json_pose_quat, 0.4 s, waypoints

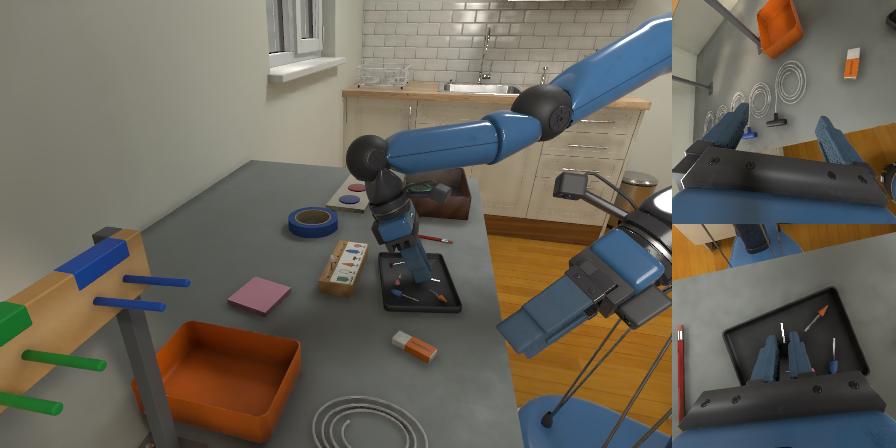R 564 43 23, -46 5 -89, 12 99 0, 18. L 497 336 138, 72 20 -66, -41 -65 -64, 94. Camera 642 657 409, 11 -89 -44, -99 -13 0
{"right": {"position": [0.564, 0.043, 0.023], "rotation": [0.237, -0.058, -0.970, -0.013], "gripper": 0.018}, "left": {"position": [0.497, 0.336, 0.138], "rotation": [0.249, -0.848, 0.335, -0.326], "gripper": 0.094}}

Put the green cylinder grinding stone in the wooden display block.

{"right": {"position": [0.563, 0.043, 0.021], "rotation": [0.236, -0.058, -0.970, -0.013], "gripper": 0.015}}
